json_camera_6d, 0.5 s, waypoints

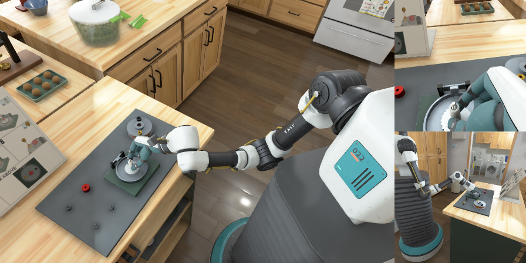R -212 105 848, -55 77 32, -62 -63 47, 2, tips 15 34 125, 16 58 126, 7 45 63, -10 43 56, -22 42 51. Camera 798, 6 -63 -77
{"arm": {"position": [-0.212, 0.105, 0.848], "rotation": [-0.564, -0.060, -0.823, -0.619, -0.630, 0.470], "gripper": 0.002, "thumb": [0.015, 0.034, 0.125], "index": [0.016, 0.058, 0.126], "middle": [0.007, 0.045, 0.063], "ring": [-0.010, 0.043, 0.056], "little": [-0.022, 0.042, 0.051]}}

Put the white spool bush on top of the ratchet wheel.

{"arm": {"position": [-0.211, 0.105, 0.847], "rotation": [-0.564, -0.060, -0.823, -0.619, -0.630, 0.470], "gripper": 0.013, "thumb": [0.015, 0.025, 0.125], "index": [0.015, 0.068, 0.126], "middle": [0.007, 0.045, 0.065], "ring": [-0.010, 0.042, 0.058], "little": [-0.022, 0.041, 0.052]}}
